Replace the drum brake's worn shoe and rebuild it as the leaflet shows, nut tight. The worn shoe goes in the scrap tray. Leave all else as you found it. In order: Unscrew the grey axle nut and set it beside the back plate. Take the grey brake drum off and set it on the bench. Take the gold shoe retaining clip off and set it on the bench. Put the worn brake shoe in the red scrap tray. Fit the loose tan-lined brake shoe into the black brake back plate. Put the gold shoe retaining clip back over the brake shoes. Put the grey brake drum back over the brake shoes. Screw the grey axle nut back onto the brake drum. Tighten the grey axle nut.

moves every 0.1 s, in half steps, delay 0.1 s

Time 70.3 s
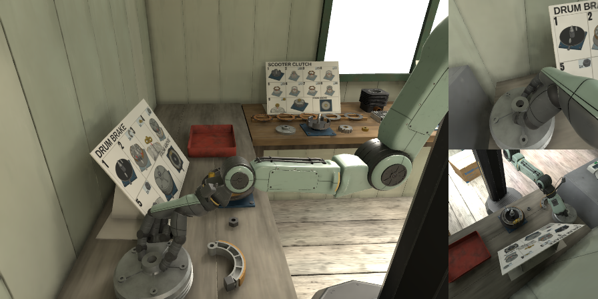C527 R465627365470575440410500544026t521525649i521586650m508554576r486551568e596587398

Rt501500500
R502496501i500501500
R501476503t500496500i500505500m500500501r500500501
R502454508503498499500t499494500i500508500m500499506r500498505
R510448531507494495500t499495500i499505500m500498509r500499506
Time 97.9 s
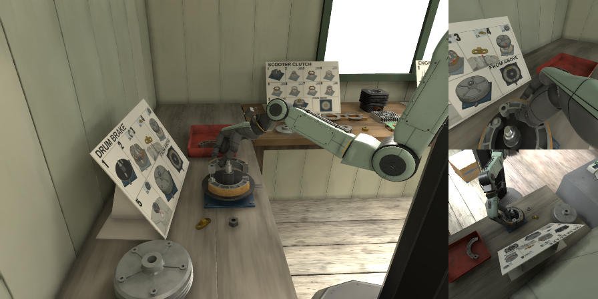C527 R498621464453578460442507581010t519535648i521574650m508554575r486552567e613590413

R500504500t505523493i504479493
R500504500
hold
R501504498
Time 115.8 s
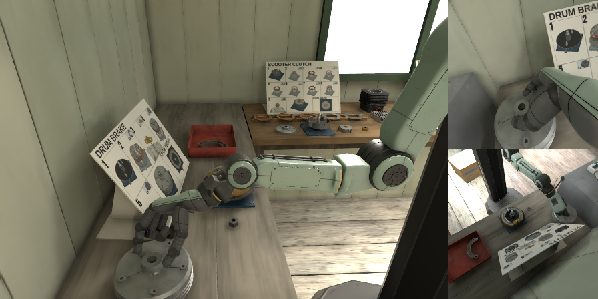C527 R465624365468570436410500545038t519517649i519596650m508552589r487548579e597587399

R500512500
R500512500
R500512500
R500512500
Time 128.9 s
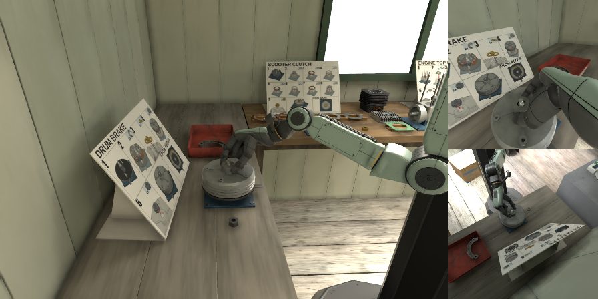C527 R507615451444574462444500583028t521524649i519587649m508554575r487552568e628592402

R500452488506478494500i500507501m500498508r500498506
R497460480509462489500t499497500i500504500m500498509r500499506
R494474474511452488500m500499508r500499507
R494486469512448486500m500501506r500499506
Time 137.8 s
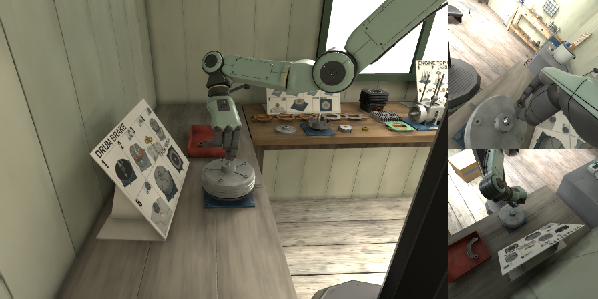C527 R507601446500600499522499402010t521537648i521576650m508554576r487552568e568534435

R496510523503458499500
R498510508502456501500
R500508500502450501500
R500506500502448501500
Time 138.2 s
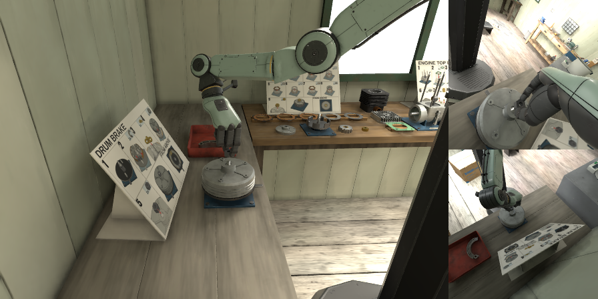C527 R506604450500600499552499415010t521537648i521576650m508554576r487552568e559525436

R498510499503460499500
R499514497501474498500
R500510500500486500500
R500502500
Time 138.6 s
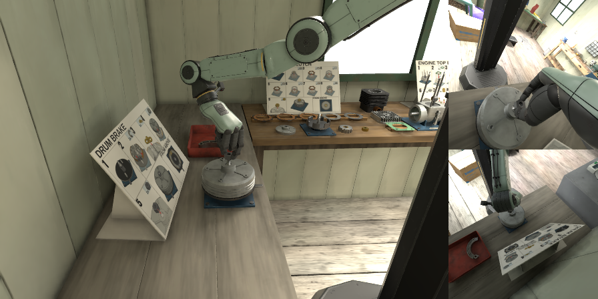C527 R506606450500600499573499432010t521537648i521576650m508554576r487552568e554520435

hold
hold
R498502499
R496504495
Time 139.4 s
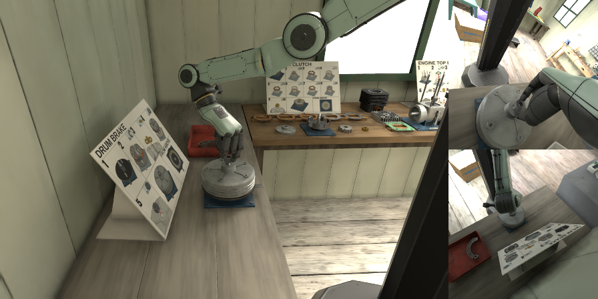C527 R506608450500600500574500433010t521537648i521576650m508554576r487552568e552518435

R500508500
R500506500500506500500
R500504500500530500500
R500504500500558500500
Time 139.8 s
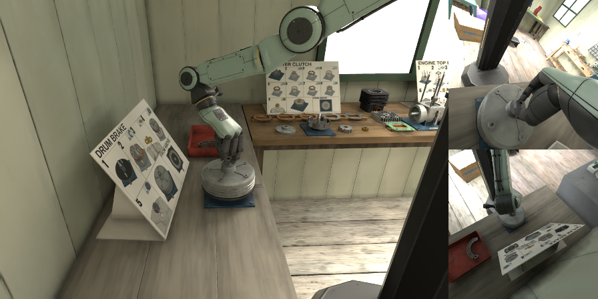C527 R506610450500600500573500431010t521536648i521576650m508554576r487552568e551516436

R499504502500572500500
R499504502500578500500
R499504502499582502500
R499504502499584502500
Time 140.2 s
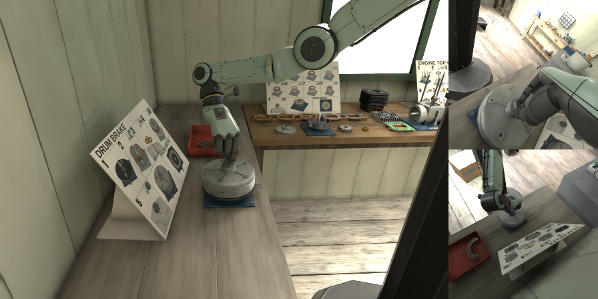C527 R506610450501600500523500403010t521537648i522576650m508554576r487552568e567532437

R499504502499584502500
R501504503502586501500
R501504503502588501500
R501504503499590502500
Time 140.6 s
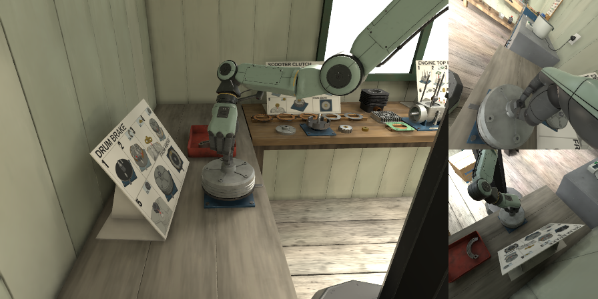C527 R506610450501600501460501408010t521537648i522576650m508554576r487552568e585546431

R501504503499588502500
R502504501502584501500
R502504501502578501500
R502504501501572503500
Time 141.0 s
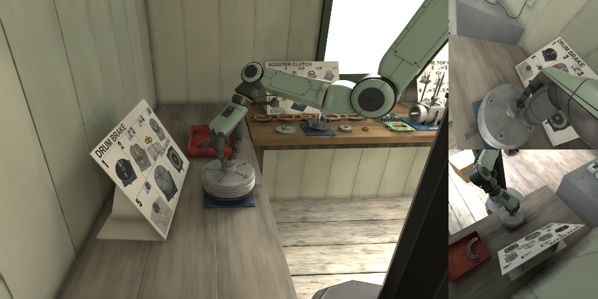C527 R506610450501600500413501450010t521536648i522576650m508554576r487552568e601555420

R502502501502568501500
R502502501502566501500
R502504501502560501500
R502502501502556501500t501523492i503478492
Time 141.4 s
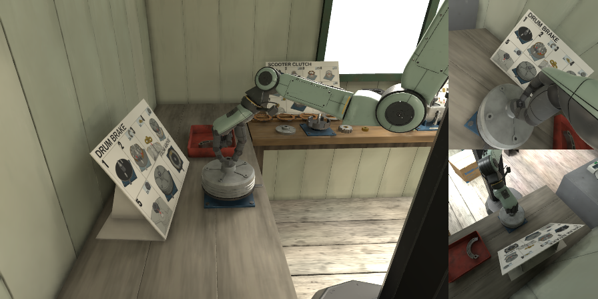C527 R506610451500600499400500493010t521536648i522576650m508554576r487552568e609558413

R502502501502556501500
R502502501500556500500
R502502501500556500500
R502502501503556499500
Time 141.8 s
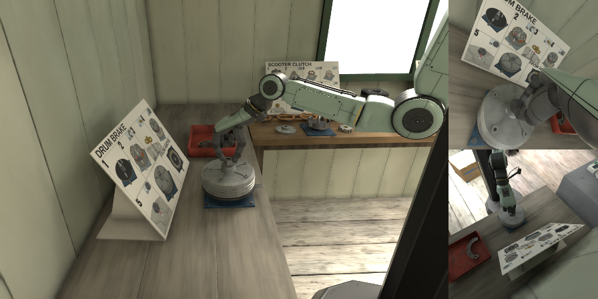C527 R506610450500600499408500540010t521536648i521576649m508554576r487552568e614559408

R502502501503556499500
R502502501500556500500
R502502501500558500500
R502502501501558498500
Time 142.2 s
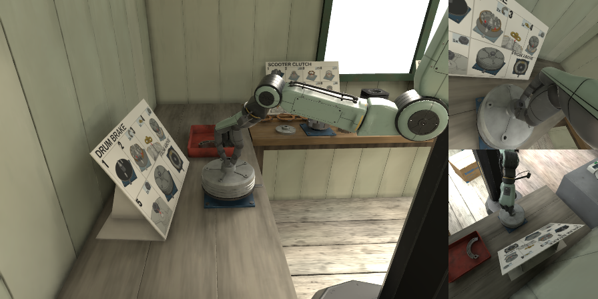C527 R506610450499600500429500570010t521536648i521576649m508554576r487552568e613559407

R503502499501562498500
R503502499501568498500
R503502499499572497500
R503502499499576497500
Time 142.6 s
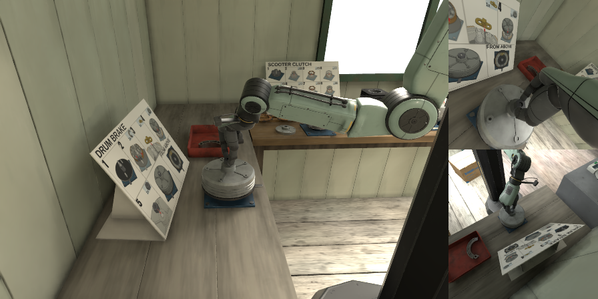C527 R507610450499600500476500597010t521536648i521576649m508554576r487552568e601556406

R501502498499580497500
R501502498498584499500
R501502498500584500500
R501502498499584497500
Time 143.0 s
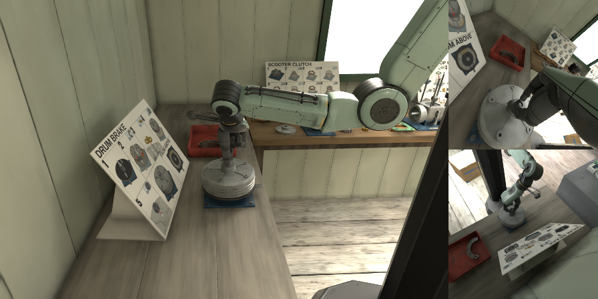C527 R507610450499600500530500595010t521536648i521576649m508554576r487552568e587552408

R500502500499584497500
R498502499498582499500
R498502499498580499500
R498502499498580499500
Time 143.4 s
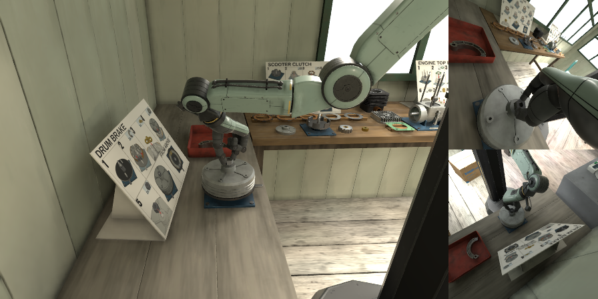C527 R506610450499600501585500553010t520536648i521576649m508554576r487552568e564537415

R498500499498578499500
R501500498498550499500
R501500498497518501500
hold
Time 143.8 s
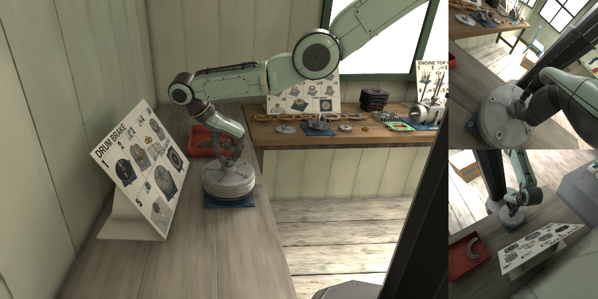C527 R506610450501600501599499511010t520536648i521576649m508554576r487552568e555527421

hold
R500502500500498500500t501513497i502488497
Rt500501500i500499500
R501502503t499500500i500501500
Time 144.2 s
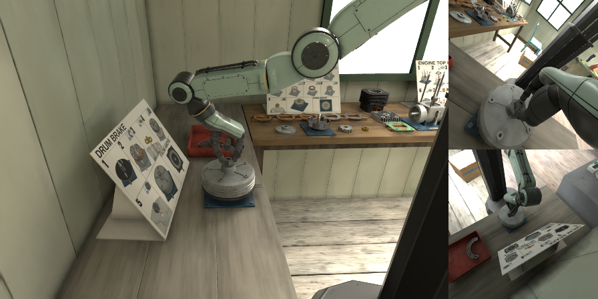C527 R506610450500600500600500509011t520536648i521576650m508554576r487552568e555527421

Rt500500499
Rt500500499i500501500
R499500502500494500500
R499498502500466500500t500497500i499504500
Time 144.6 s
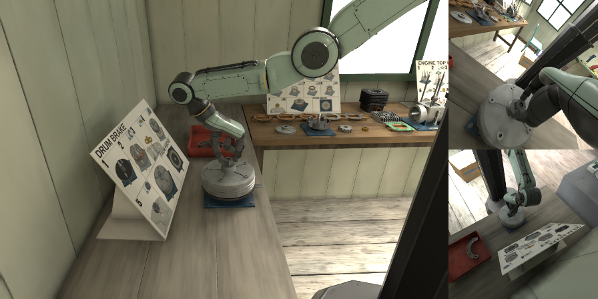C527 R506610450500600500599500510014t520533648i521578650m508554576r487552568e555527421

R499500502502434501500t500496500i499504499
R501500498502420501500t500497500
R502500497502418501500t500498500i500502500m500499506r500498505
R501500498502418501500t500499501m500500507r500497508
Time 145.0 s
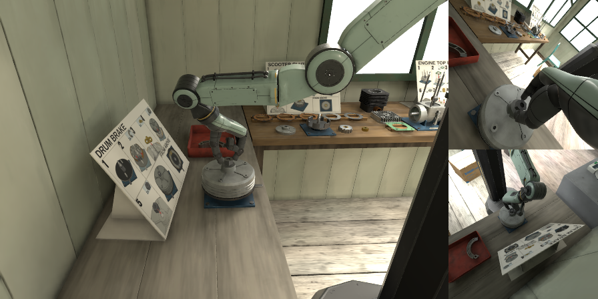C527 R506610450500600499584500555019t520530648i520582649m508554576r487551568e568540413

R500500500502416501500i500501501m500500507r500497508
R500500500502414501500t500499501m500500507r500499506
R502500501502414501500m500498505r500500504
R500500500502416501500m500499504
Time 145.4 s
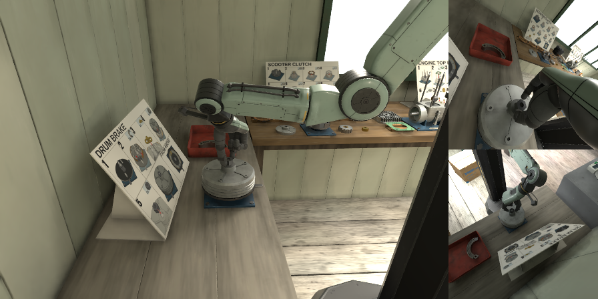C527 R506610450500600499535501594021t519529649i520584650m508553586r487548577e587551408

R500500500502418501500m500500502
R500500500501422503500m499501502r500500501
R500500500501426503500i499500500
R502498501501430503500m500500501
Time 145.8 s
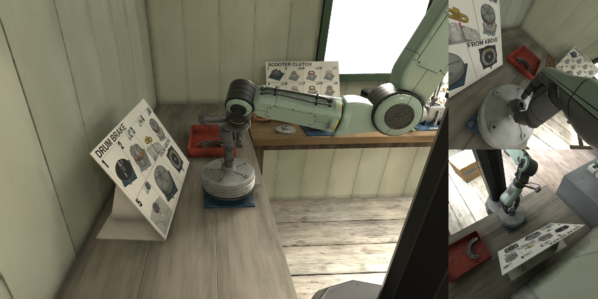C527 R506610450501600499482501598021t519528649i520583650m508552589r487548579e600556407

R502498501501434503500
R500498500501440503500
R500498500501442503500
R500498500501444503500
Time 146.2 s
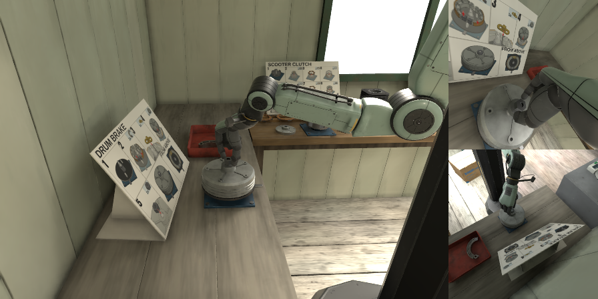C527 R506610450501600500433501574021t519528649i520584650m508552590r487548580e613559407

R500500500499444502500
R500500500499444502500
R499498502499446502500
R499498502500446500500
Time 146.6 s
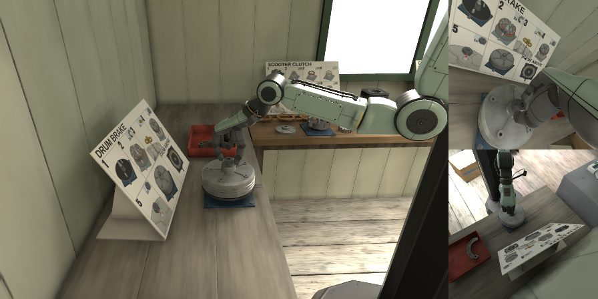C527 R506611450500600500408500540021t519528649i520584650m508552590r487548580e614559408

R499498502500446500500
R502500501499444502500
R500500500499442502500
R499500502500442500500
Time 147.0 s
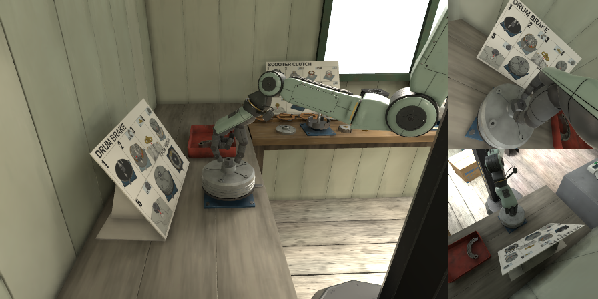C527 R506610450500600500400500499021t519528649i520584650m508552590r487548580e610558413

R499500502498438499500
R500500500498432499500
R500498500498428499500
R502500501498422499500
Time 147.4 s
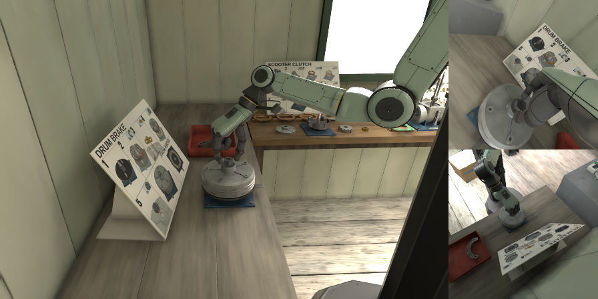C527 R506611450500600501413500451021t519528649i520584650m508552590r487548580e600554422

R499500502499418497500
R499498502499414497500
R500498500499412497500
R500498500499412497500
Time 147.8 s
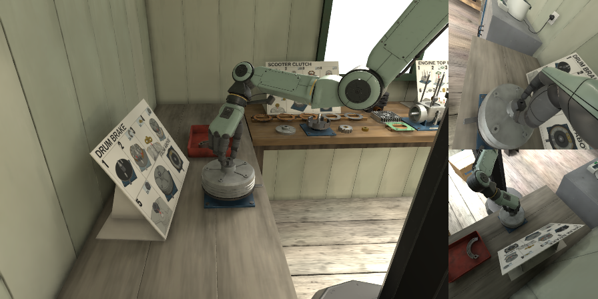C527 R506610450499600500459500409021t519528649i520584650m508552590r487548580e583544433

R500498500501414498500
R501498498501416498500
R501498498501416498500
R498498499501418498500
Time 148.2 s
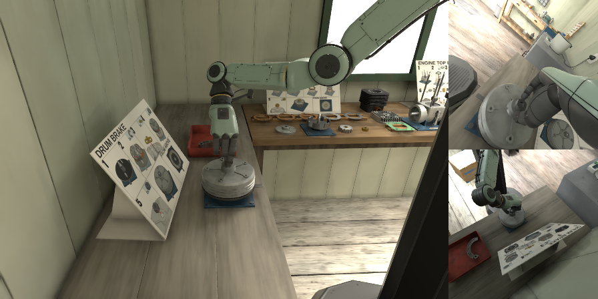C527 R506611450499600500522500403021t519528649i520584650m508552590r487548580e565530438

R501498498502428497500
R501496498502458497500
hold
R502498501
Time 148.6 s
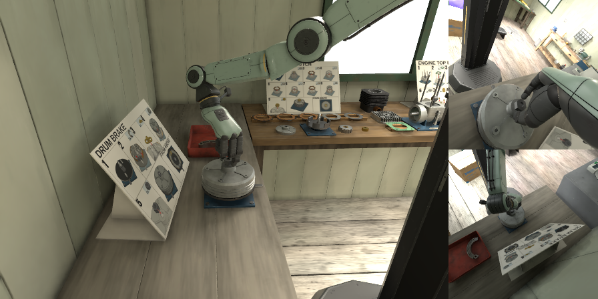C527 R506610450500600499560500420021t519528649i520584650m508552590r487548580e555521437

hold
hold
Rt500502500i500499500
Rt500505500i501496500
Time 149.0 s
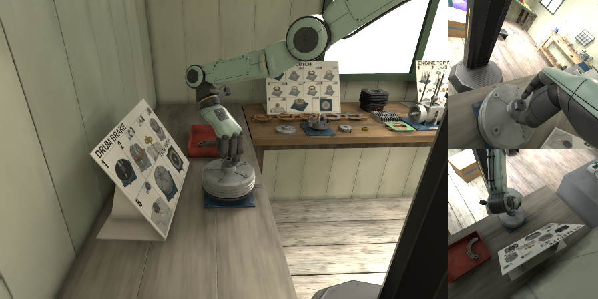C527 R506610450500600500560500420021t519528649i520584650m508552590r487548580e555521437

R500500500500502500500t500506500i501495500
R500500500500504500500t500506500i501495500
Rt500505500i500495500
R500500500500506500500t500500499i500495500
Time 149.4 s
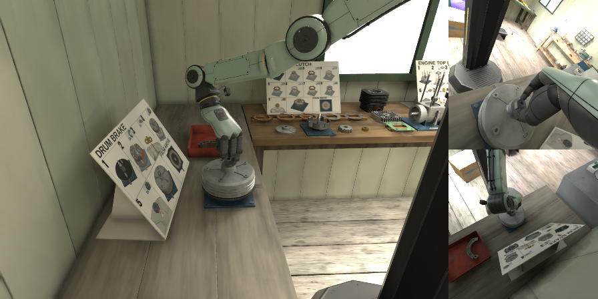C527 R506610450500600500559500419012t520535649i521579650m508552590r487548580e555521437

R500500500500534500500t500505499i500496499
R500500500500566500500t501515496i502487496m500500497r500500497
R502500501500582500500t502524492i503479492m500499496r500500496
R502500501499584502500t503525491i504476491
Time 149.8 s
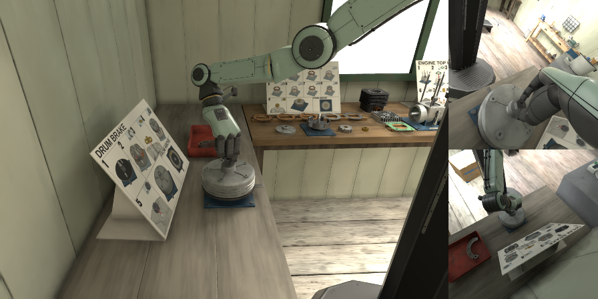C527 R506610450501600500529500404010t519536649i521577650m508552588r487548578e566531437

R500500500499584502500t504525492m500500496r500500497
R501500498499586502500i504476492m500500496r500500497
R501500498501588503500m500500496r500500497
R501500498502588501500m500500496r500501497
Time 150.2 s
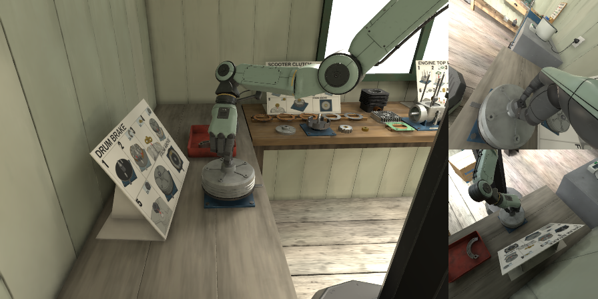C527 R506610450501600500465500406009t519537648i521577650m508552583r487548574e585546432

R500500500499588502500m500500496r500501497
R500500500499584502500
R500500500501578503500m500501497r500501497
R500500500502574501500
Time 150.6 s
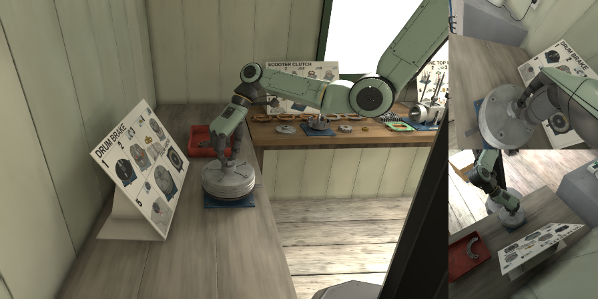C527 R506610450501600499416500446008t519537648i521577650m508552579r487549570e601555421

R500500500502570501500
R498500499502564501500m500501499r500502498
R498500499502562501500
R500500500502560501500
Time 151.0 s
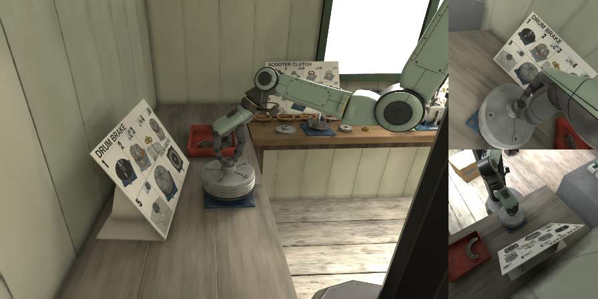C527 R506610450501600499400501494009t519537648i521577650m508554576r487551568e610558412

R500500500502558501500
R500500500502554501500
R500500500502554501500
R500500500502554501500
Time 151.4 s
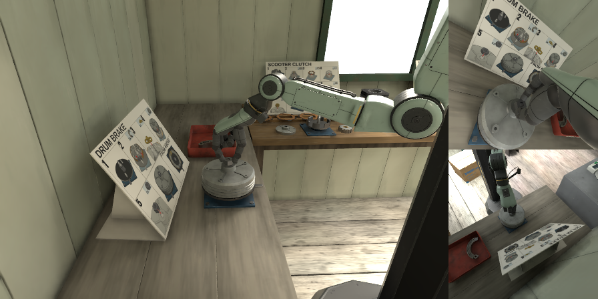C527 R506611450500600499407500537009t519537648i521577650m508554576r487552567e615559408

R498500499500554500500
R498500499500554500500
R499500502501554498500
R499500502501558498500
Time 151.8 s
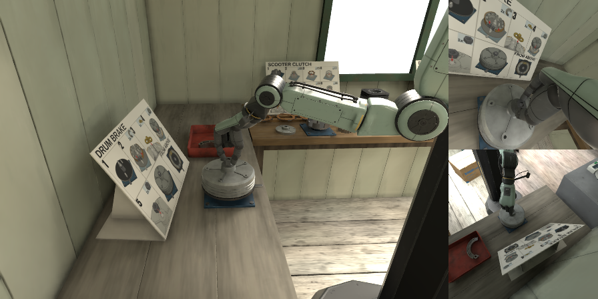C527 R506611450500600500430500571009t519537648i521577650m508554576r487552567e612559407

R500500500500562500500
R500500500500564500500
R499500502501568498500
R497500501501574498500
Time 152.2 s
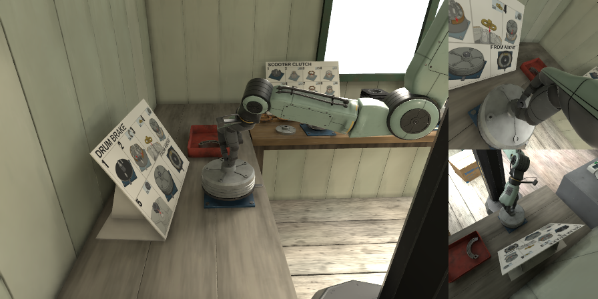C527 R506611450499600500470500595010t519537649i521576650m508554576r487552567e603557406

R499500502499578497500
R499500502498582499500
R499500502499586497500
R499500502499586497500
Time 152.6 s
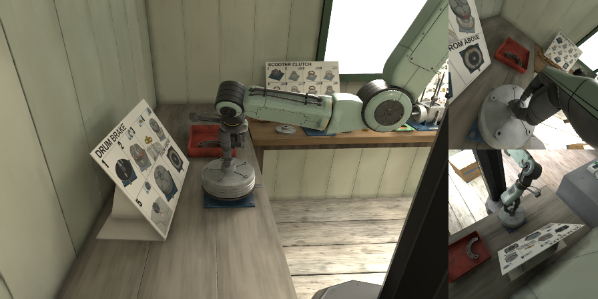C527 R506611450499600500530500596010t519537649i521576650m508554576r487552567e585550408

R499500502499584497500
R499500502498582499500
R501500503497582498500t506525492
R502500501497572498500
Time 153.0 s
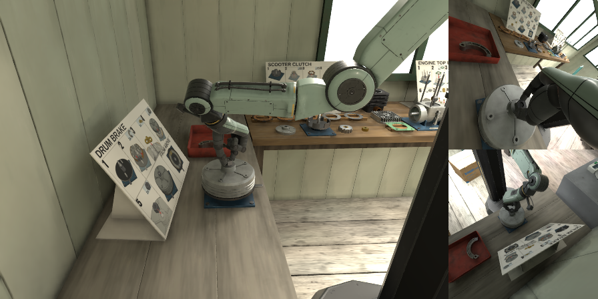C527 R506611450499600501581500559009t518537648i521576650m508554576r487552567e566538414

R502498501497540498500
hold
hold
Rt503517495i503484495
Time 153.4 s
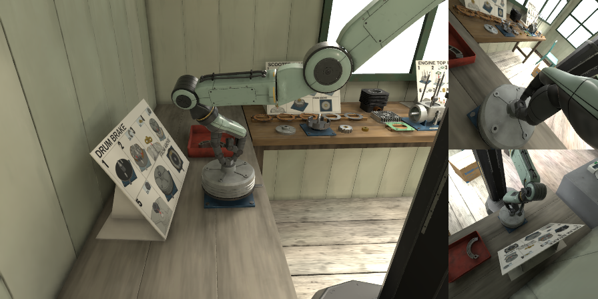C527 R506611450500600501593500537010t519537649i521576650m508554576r487552567e561534416

R501500503t500504499i500496499
Rt499500500i500501500
Rt500499500
Ri500501500
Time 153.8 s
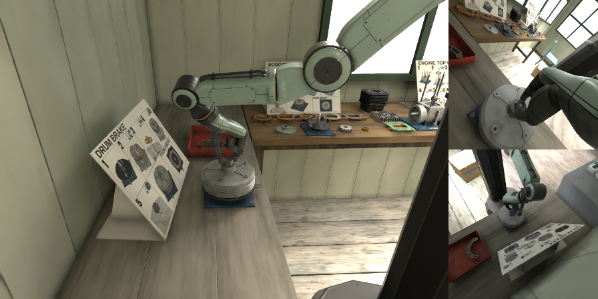C527 R506611450500600500593500537012t519535649i521577650m508554576r487552567e561534416

R501500498500494500500t501500500i500501500
R500500500500466500500t501498500i500504500
R500502500500436500500t501494500i499506500m500498504r500498505
R502502497500420500500m500498508r500497508
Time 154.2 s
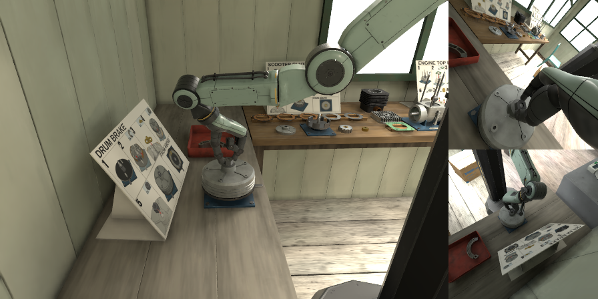C527 R506611450500600500585500553016t519532649i521580650m508554576r487552567e567539413

R502500497500416500500t500497500i499502500m500498509r500497509
R501500498502418501500m499500508r500499506
R502502501501416503500m499502504r500499505
R500502500499414502500m500500503r500500503
